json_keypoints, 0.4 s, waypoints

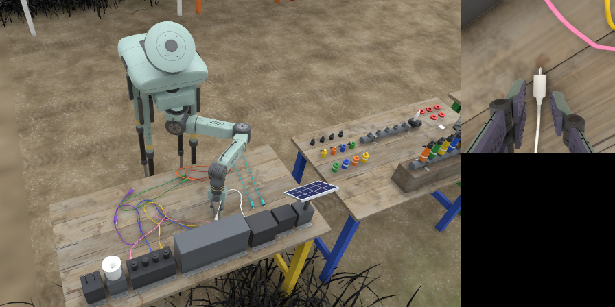R 757 15 867, 18 -5 -98, -54 -84 -6, 26. Base. Camera 1762 -496 2399, -62 34 -71, 42 91 7
{"arm": {"points": [734.4, 20.4, 985.0, 768.8, 34.1, 868.6, 744.3, -4.5, 865.8]}, "base": [0.0, 0.0, 0.000]}

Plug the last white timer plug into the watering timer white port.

{"arm": {"points": [733.9, 20.8, 958.3, 768.3, 34.4, 841.8, 743.5, -4.1, 839.1]}, "base": [0.1, 0.0, 0.000]}
